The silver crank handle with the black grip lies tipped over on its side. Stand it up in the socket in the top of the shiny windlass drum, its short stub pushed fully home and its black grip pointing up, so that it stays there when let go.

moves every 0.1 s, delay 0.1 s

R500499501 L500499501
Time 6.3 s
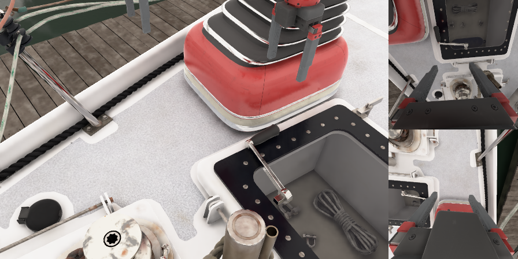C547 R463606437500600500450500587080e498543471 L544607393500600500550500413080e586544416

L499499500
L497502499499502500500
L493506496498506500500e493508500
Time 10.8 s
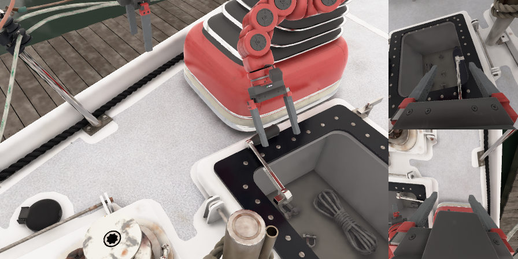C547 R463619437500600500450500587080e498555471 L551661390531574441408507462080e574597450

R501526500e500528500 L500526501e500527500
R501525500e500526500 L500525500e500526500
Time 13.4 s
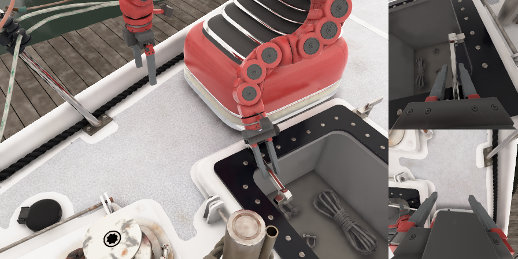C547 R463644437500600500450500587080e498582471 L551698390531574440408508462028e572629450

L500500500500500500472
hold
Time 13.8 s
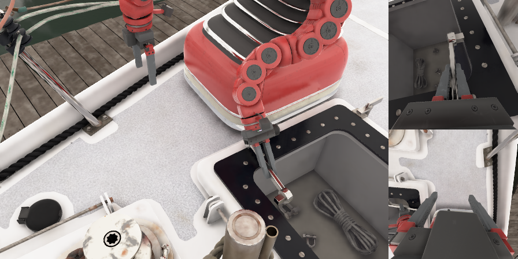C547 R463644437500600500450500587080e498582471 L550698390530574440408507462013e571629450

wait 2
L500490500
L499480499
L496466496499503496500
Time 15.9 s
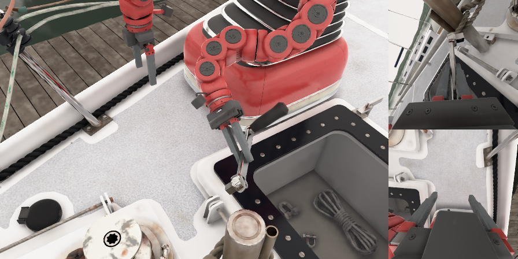C547 R463644437500600500450500587080e498582471 L525657370534538414430572504013e550622437

L468478478497514479500
L468480478496514479500
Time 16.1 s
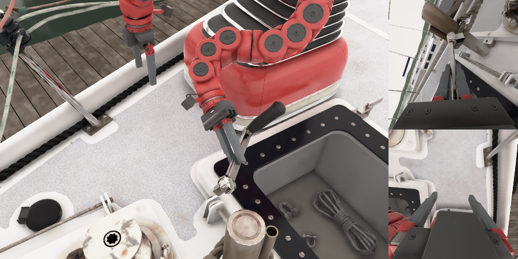C547 R463644437500600500450500587080e498582471 L520654366531533411439579508013e546621435

L466480478496515480500
L466482478496515480500
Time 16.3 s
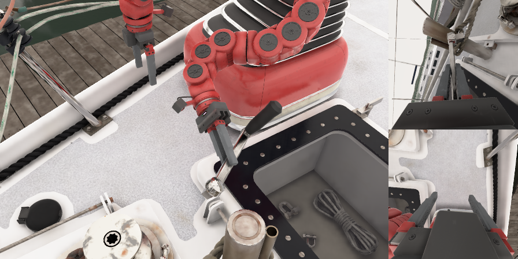C547 R463644437500600500450500587080e498582471 L515651362528527408450586510013e543620433

L466483477497514480500
L466484478497514480500
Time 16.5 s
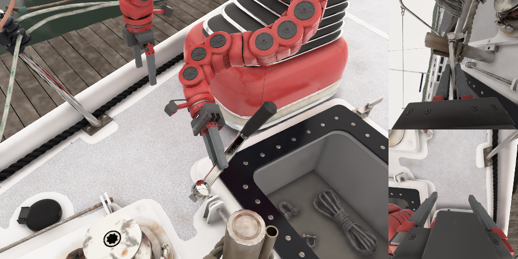C547 R463644437500600500450500587080e498582471 L510649359523523405460591512013e541619431

L465486478497514480500
L464486478496515481500
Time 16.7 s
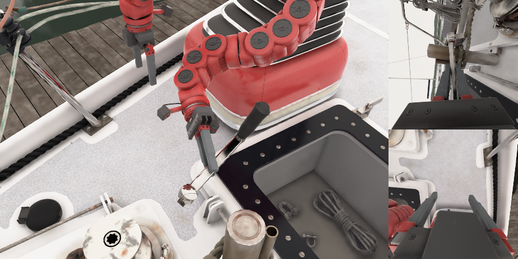C547 R463644437500600500450500587080e498582471 L504647355518519403472595513013e538618429

L465488477496514480500
L464490478496515480500
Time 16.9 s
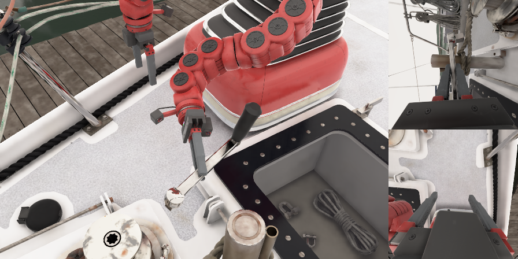C547 R463644437500600500450500587080e498582471 L498645351512515402484598513013e536617428

L464491478497514480500
L464492478497515480500
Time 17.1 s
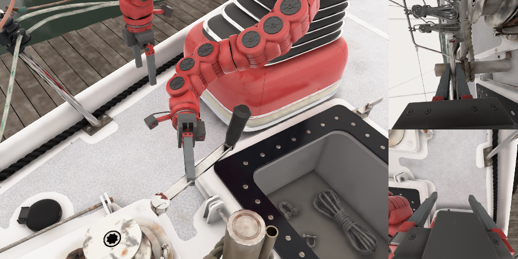C547 R463644437500600500450500587080e498582471 L493644347506512401496599512013e533616427

L464493478497514480500
L464495478496515480500
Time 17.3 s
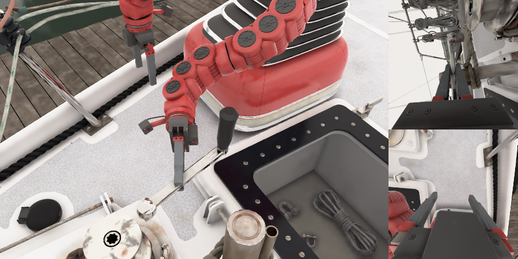C547 R463644437500600500450500587080e498582471 L487644344499511401508599510013e531616426

L465497479496514481500
L471499481497510486500
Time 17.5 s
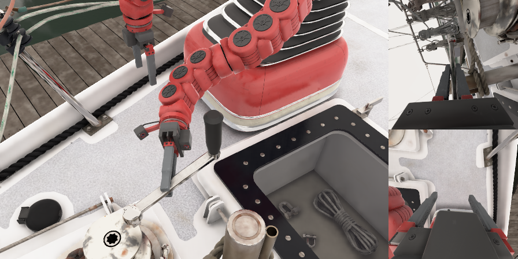C547 R463644437500600500450500587080e498582471 L481643340493509401520598507013e528616426

L476498484498507491500
L482498489
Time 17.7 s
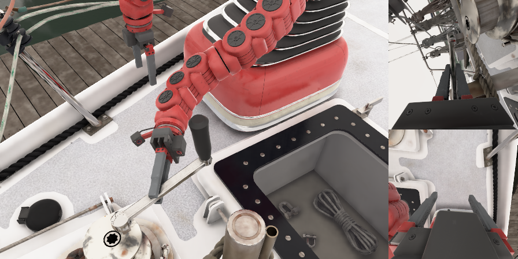C547 R463644437500600500450500587080e498582471 L476643336487508401528596504013e525616426

L489498492499502498500
L493500496e462499526
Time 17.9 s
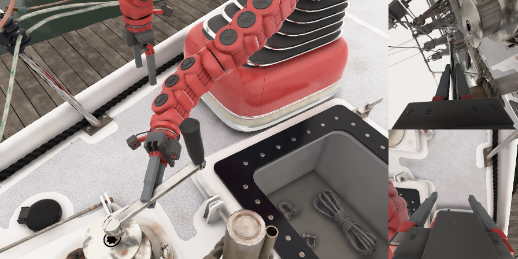C547 R463644437500600500450500587080e498582471 L473643334485508401530595503013e520616428

L497501498500500499500e470498520
L498502500e478498512
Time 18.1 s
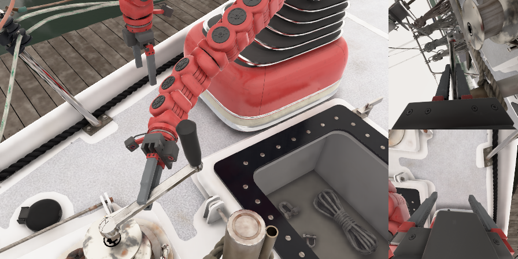C547 R463644437500600500450500587080e498582471 L472643334485507401530595502013e515616432

Le487498506
hold
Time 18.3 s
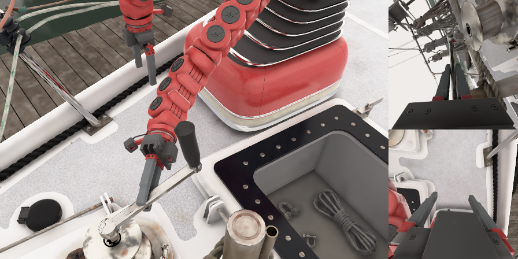C547 R463644437500600500450500587080e498582471 L471644334485508401531595503013e511616435

hold
hold
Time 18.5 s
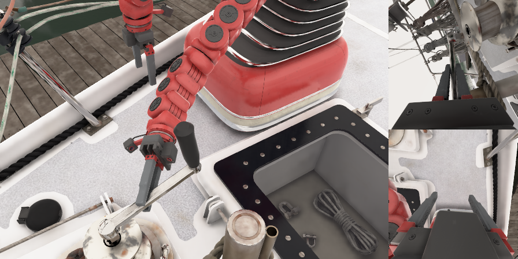C547 R463644437500600500450500587080e498582471 L471645334485508401531595503013e509616436

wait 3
L502496500
hold
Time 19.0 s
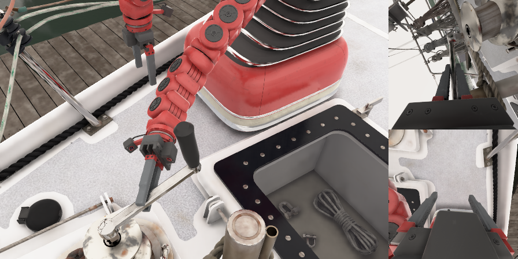C547 R463644437500600500450500587080e498582471 L471645334485508401531595503013e509616436

hold
hold
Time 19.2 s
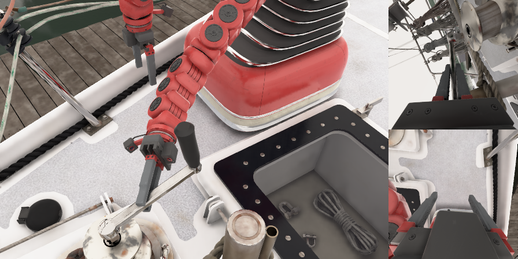C547 R463644437500600500450500587080e498582471 L471644334485508401531595503013e509616436

hold
L500500502
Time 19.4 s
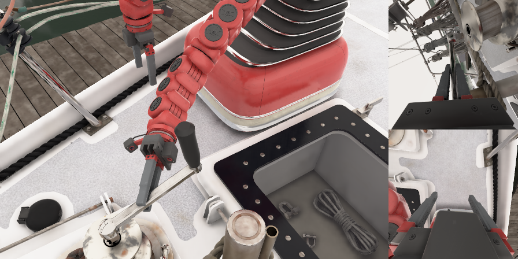C547 R463644437500600500450500587080e498582471 L471644334485508401531595503013e509615436

L499501503
L498502503500499500500
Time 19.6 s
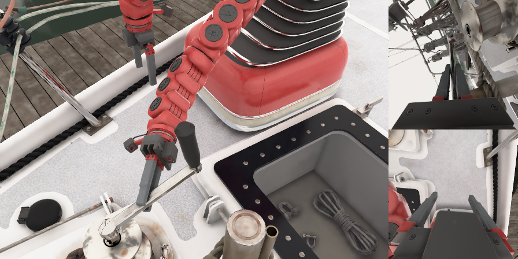C547 R463644437500600500450500587080e498582471 L471645334485508401531595503013e509616436

Le498503498
L499499501e496501500
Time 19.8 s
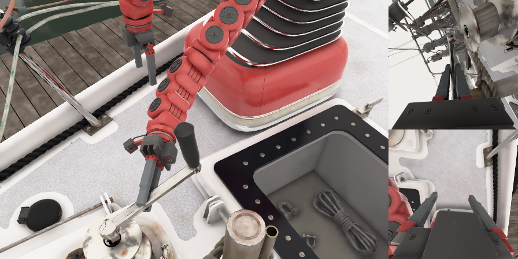C547 R463644437500600500450500587080e498582471 L471646334485508401531595503013e509616436

Le495500501
hold
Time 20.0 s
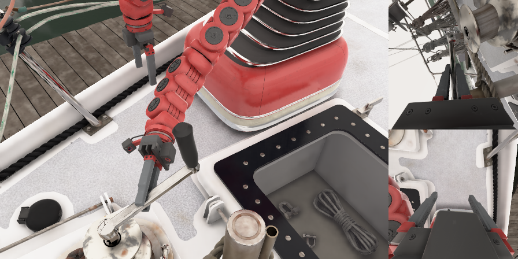C547 R463644437500600500450500587080e498582471 L471646334486508401530595503013e509617436

L500497501
hold
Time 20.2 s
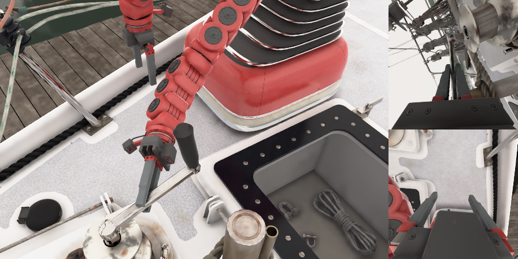C547 R463644437500600500450500587080e498582471 L471646334486508401531595503013e508616436

hold
L500497501
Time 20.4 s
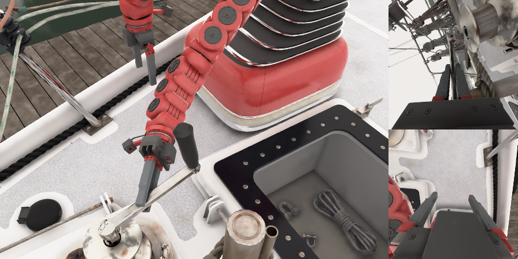C547 R463644437500600500450500587080e498582471 L471646334486508401531595503013e508616436

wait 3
L500497501
hold
hold
L499499502499500499500e499503499
L498500503e499504499
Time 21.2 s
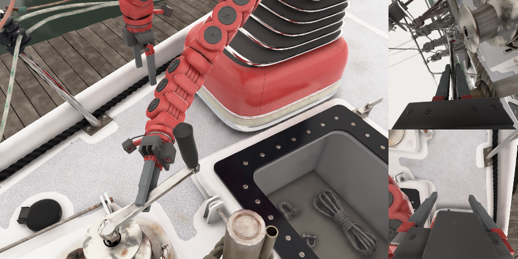C547 R463644437500600500450500587080e498582471 L471646334486508401531595503013e508616436

L497502503e499505499
L498502501499501500500e499504499
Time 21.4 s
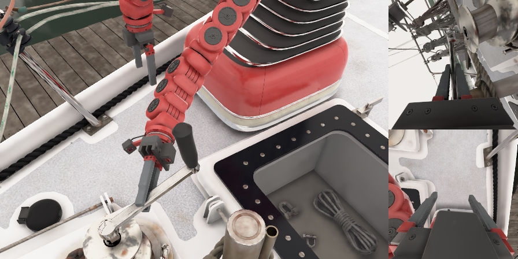C547 R463644437500600500450500587080e498582471 L470647335486508401531595503013e508617436

L500503500
L500503500
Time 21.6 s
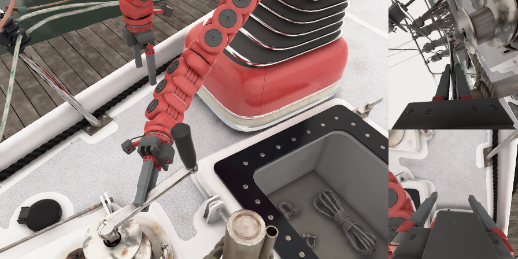C547 R463644437500600500450500587080e498582471 L470647335486508401531595503013e508618436

L499501501
L497499501e494500500
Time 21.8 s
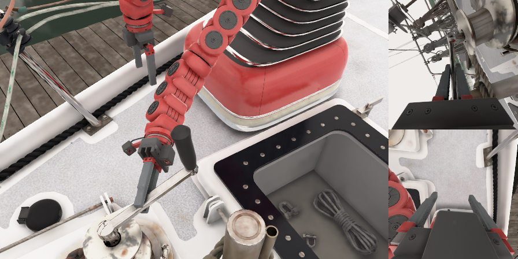C547 R463644437500600500450500587080e498582471 L470649335485507401531595502013e508618436

L496498502e491499501
L495499503e490497503
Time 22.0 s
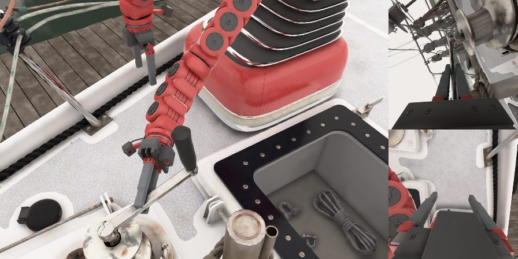C547 R463644437500600500450500587080e498582471 L469649335485507401531595502013e508619435

hold
L497500502
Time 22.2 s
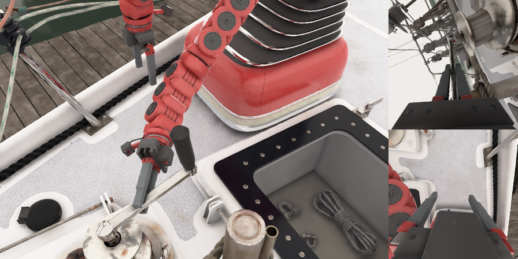C547 R463644437500600500450500587080e498582471 L469649335486507401531595502013e506618436

L499502501501501503500
L500503500502501505500
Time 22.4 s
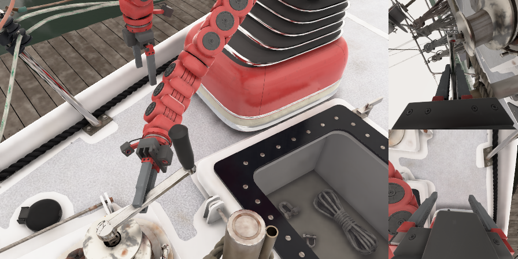C547 R463644437500600500450500587080e498582471 L469649335486506401531595502013e505618436

L502505500503500507500
L502507499504500508500
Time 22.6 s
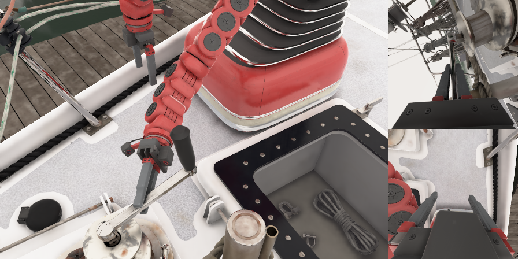C547 R463644437500600500450500587080e498582471 L469649335486506401529596502013e507619436

L502506500
L500505500503501503500
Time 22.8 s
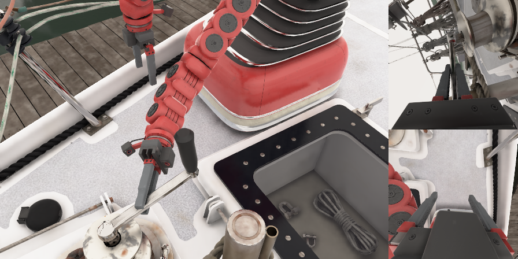C547 R463644437500600500450500587080e498582471 L470650335485507401525597503013e508620435

hold
L498501501
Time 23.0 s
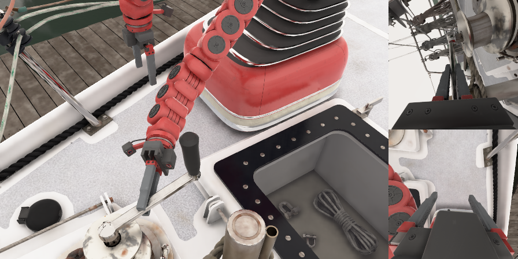C547 R463644437500600500450500587080e498582471 L470651335485508401521598504013e509620435

hold
hold
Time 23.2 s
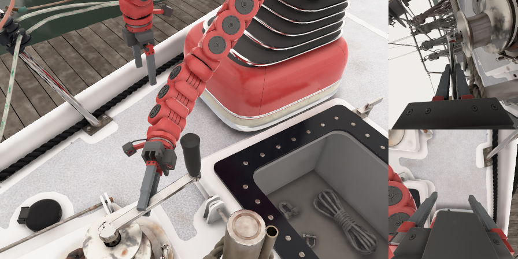C547 R463644437500600500450500587080e498582471 L470651335485508401521598505013e509620435

hold
L500504500503500503500
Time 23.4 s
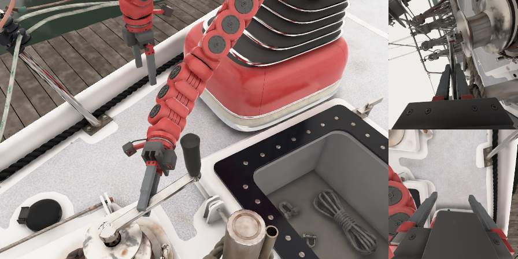C547 R463644437500600500450500587080e498582471 L470651335485508402521598505013e509620435

L502508499504500506500
L503511499
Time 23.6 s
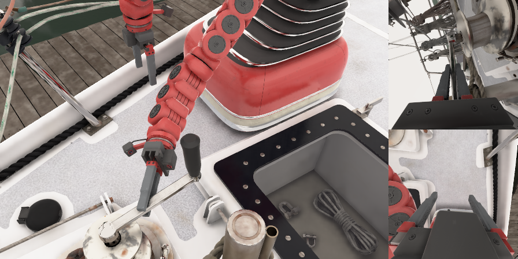C547 R463644437500600500450500587080e498582471 L471651335485508402521598505013e509620435

L502510500502500503500
L501508500
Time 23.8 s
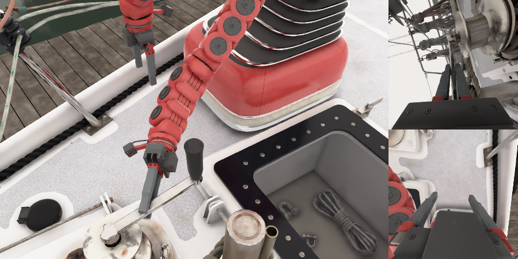C547 R463644437500600500450500587080e498582471 L471654334484510402517598508013e510621434

L501508500500500501500
L501508500
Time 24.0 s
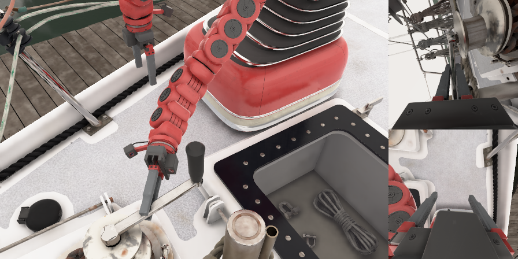C547 R463644437500600500450500587080e498582471 L471655334484510402515599508013e510622434

L500506500500500501500
hold
